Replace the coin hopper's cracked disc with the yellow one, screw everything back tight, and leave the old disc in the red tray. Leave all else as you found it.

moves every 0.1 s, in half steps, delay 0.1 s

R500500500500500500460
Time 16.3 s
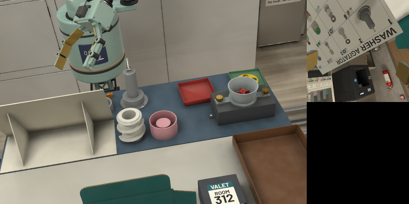C538 R417680529460554425571466438176e438520618

R517500503504506501460
R544500505509512502460
R580500510504518501460
R601500514495520497460
R613502515489522494460
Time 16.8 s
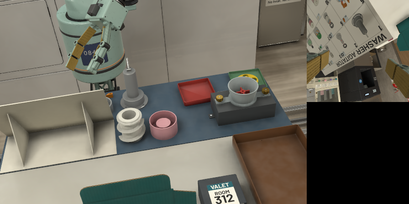C538 R431680531453555431564467430122e449521621

R622500516486522493460
R630500516488524490460
R636500517489524488467
R634502517493524485500
R634506515496522482500
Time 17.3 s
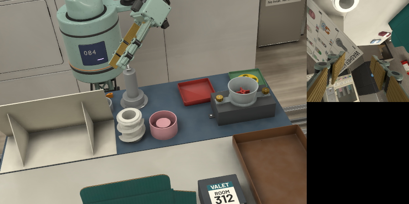C538 R464680535442553438543455422060e473530625

R634510515502520481500
R634514515506520478500
R634518515507520476500
R632522516511518475500
R631528514513516473500
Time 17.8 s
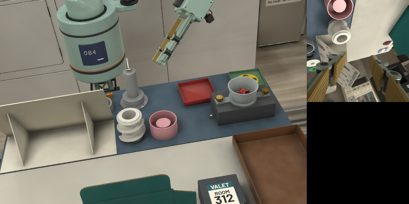C538 R499684540442566452519454413060e487538626

R631534514515516472500
R627538513516516470500
R627542513518516468500
R625544513518516468500
R625548513517514466500
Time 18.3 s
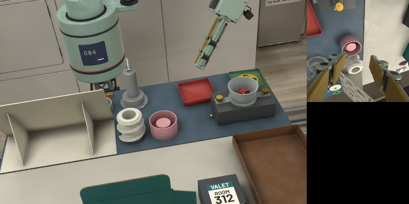C538 R533693544453584472494465406060e497549621

R627550513517514464500
R625548513517516464500
R625550513517516464500
R623550511519516461500
R613546511518514459500
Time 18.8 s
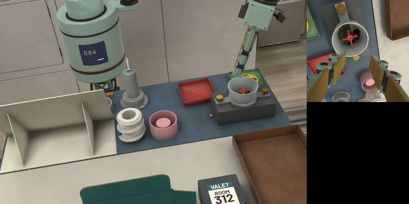C538 R566706549475596490473483405060e506561615

R591536506517506456500
R562524504514498458500
R526508497508498470500
R507502494
hold
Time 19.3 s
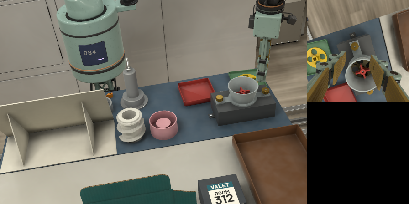C538 R580712550499600500469500405060e504562610

hold
hold
hold
R498502498
R495502497
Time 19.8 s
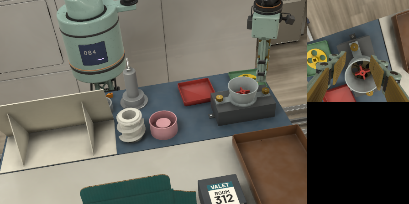C538 R580712550500600500469500405060e503561610

hold
hold
hold
R516510507500502500474
R530522514500504500500
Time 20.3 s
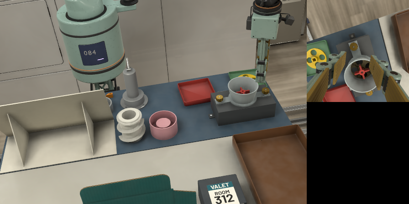C538 R580712550500600500469500405060e503562610

R530542514500508500500
R518554507500512500500
R509564502500516498500
R504566501500516498500
R500558502500514498500
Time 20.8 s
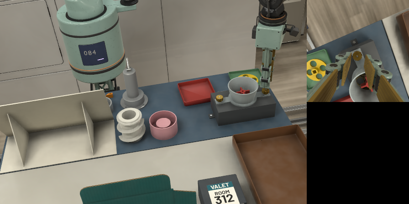C538 R585726552500600501458500409034e510571608

R500546500500512498500
R500526500
R498508500498502500500
hold
hold
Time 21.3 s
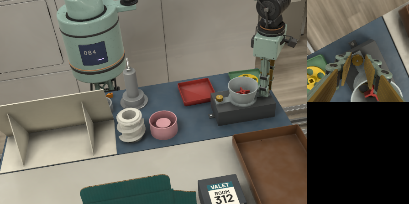C538 R585732552500600500453500412034e511574607

hold
hold
R502500500
R502500502
hold
hold
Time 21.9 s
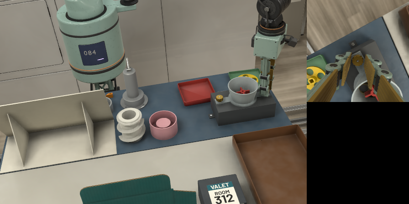C538 R585732552500600500453500412034e511574607

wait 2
R500500500500500500483
R502502500
R502502500500490500500
R502502500502474500500
R500502500500448500500
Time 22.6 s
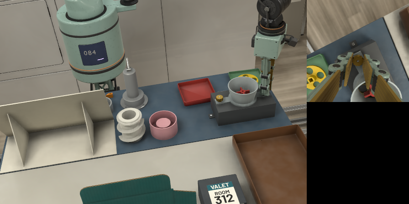C538 R585732552500600500461500408025e512574607

R500500500500426500500
R502500500500414500500
R502500500500414500500
R502500500500414500500
R502500500500414500500
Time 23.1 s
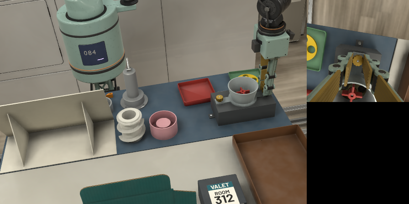C538 R585732552500600500531500405025e512574607

R502500500500414500500
R502500500500414500510
R502500500500442500505
R502502500500486500500
R500502500500532500500
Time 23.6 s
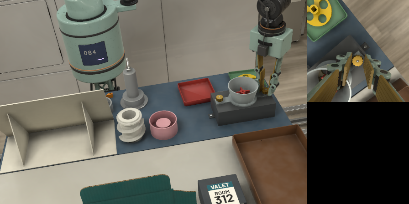C538 R585732552500600500576500436030e512574607

R500500500500566500500
R500498500500582500500
R500500500500586500500
R500500500500584500500
R500500500500584500500
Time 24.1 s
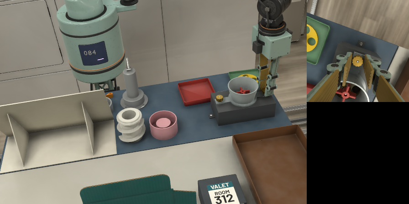C538 R585733552500600500519500402030e512574607

R500500500500584498500
R500500500500584498500
R500500500500584500500
R500500500502576500487
R500502500500538500500
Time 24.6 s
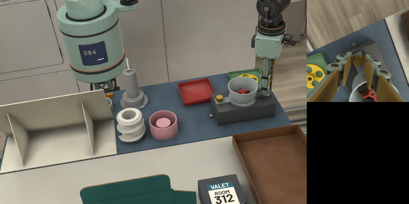C538 R585733552500600500447500415030e511574607

R498498500500494500500
R500500502500452500500
R500500500500428500500
R500500500500416500500
R500500500500414500500
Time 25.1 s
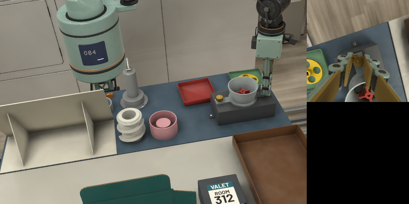C538 R585732552500600500484500401025e511574607

R500500500500414500500
R500500500500416500500
R500500500500416500500
R500500500500416500500
R500500500500416500500
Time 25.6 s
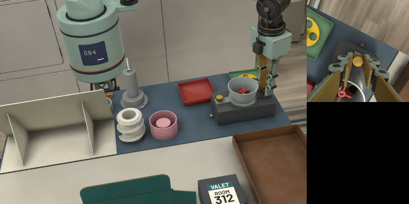C538 R585732552500600500557500418025e511574607

R500500500500436500510
R500500500500480500505
R500500500500524500500
R500500500500560500500
R500500500500578500500
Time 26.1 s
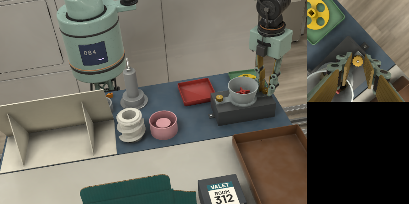C538 R585732552500600500563500422031e511574607

R500500500500584500500
R500500500500586500500
R500500500500586500500
R500500500500584500500
R500500500500584500500
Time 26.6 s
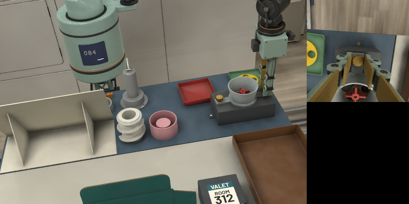C538 R585732552500600500491500400031e511574607

R500500500500584500500
R500500500500580500486
R500500500500548500500
R500500500500502500500
R500500500500458500500
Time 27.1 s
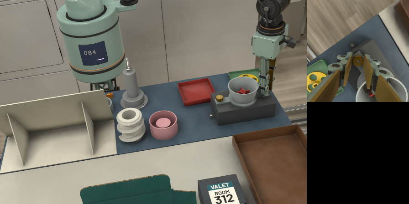C538 R585732552500600500445500416026e511573607

R500500500500430500500
R500500500500418500500
R500500500500416500500
R500500500500416502500
R500500500500416502500
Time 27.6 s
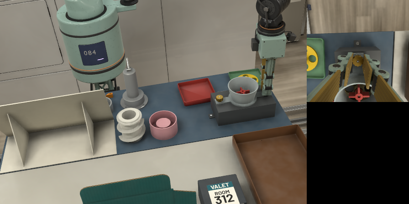C538 R585732552500600500512500401025e511574607

R500500500500416500500
R500500500500416498500
R500500500500416500500
R500500500500426502500
R500500500500454500500
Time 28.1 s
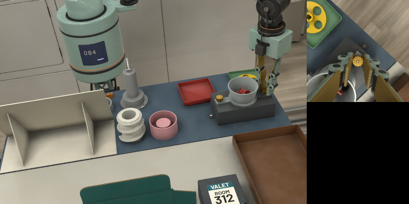C538 R585732552500600500575500434025e512574607

hold
hold
R500500500498512500510
R500500500498528500506
R500500500500552500500
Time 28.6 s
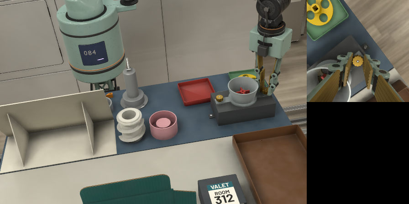C538 R585732552500600500574500433035e511573607

R500500500500572500500
R500500500500582500500
R500500500500584500500
R500500500500586500500
R500500500500584500500
